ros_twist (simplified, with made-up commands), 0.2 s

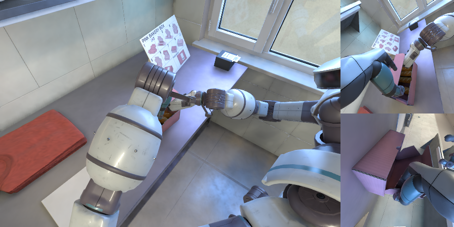R 737 29 118, 96 -8 -27, 10 99 6, 0, tips 19 40 152, 26 57 152, 9 56 79. L 607 163 235, 13 1 -99, -63 77 -8, 40, tips 22 -16 153, 21 -99 155, 9 -54 93. Camera 237 505 738, 47 -49 -73, -69 -72 4

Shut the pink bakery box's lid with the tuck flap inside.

right_twist: {linear: {x: 0.000, y: 0.001, z: 0.000}, angular: {x: 0.00, y: 0.00, z: 0.00}}
right_gripper: {position: 0.000}
right_thumb: {thumb_x: 0.000, thumb_y: 0.000, thumb_z: 0.000}
right_index: {index_x: 0.000, index_y: 0.000, index_z: 0.000}
right_middle: {middle_x: 0.000, middle_y: 0.000, middle_z: 0.000}
left_twist: {linear: {x: 0.205, y: -0.156, z: 0.004}, angular: {x: -0.10, y: 0.39, z: 0.65}}
left_gripper: {position: 0.040}
left_thumb: {thumb_x: 0.000, thumb_y: 0.000, thumb_z: 0.000}
left_index: {index_x: 0.000, index_y: 0.000, index_z: 0.000}
left_middle: {middle_x: 0.000, middle_y: 0.000, middle_z: 0.000}
